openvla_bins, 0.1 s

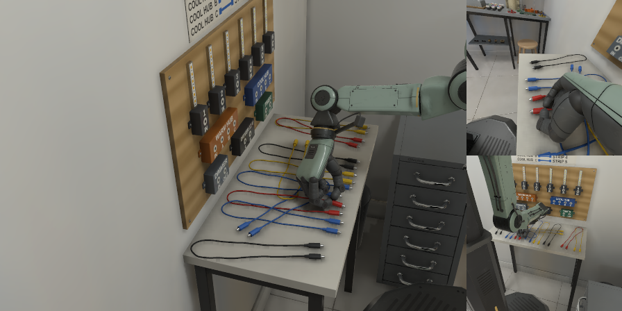R 252 121 1236, 41 87 27, -75 49 -44, 0, tips 23 44 128, 24 69 130, 8 53 85, -13 49 75. Base. Camera 780, -6 -85 -53

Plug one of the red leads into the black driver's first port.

128 124 126 128 128 128 0 128 128 128 128 128 128 128 128 128 128 128 128 128 128 128
